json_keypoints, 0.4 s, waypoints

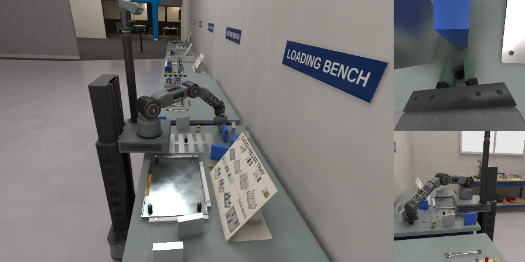R 559 254 28, 12 -58 -81, -98 -21 0, 19. Base. Camera 254 -1161 779, 7 88 -47, 100 -6 4
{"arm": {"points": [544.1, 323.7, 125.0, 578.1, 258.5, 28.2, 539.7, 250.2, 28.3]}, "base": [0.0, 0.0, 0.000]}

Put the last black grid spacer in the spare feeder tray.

{"arm": {"points": [544.1, 324.0, 151.0, 568.7, 256.9, 54.1, 549.0, 252.6, 54.1]}}
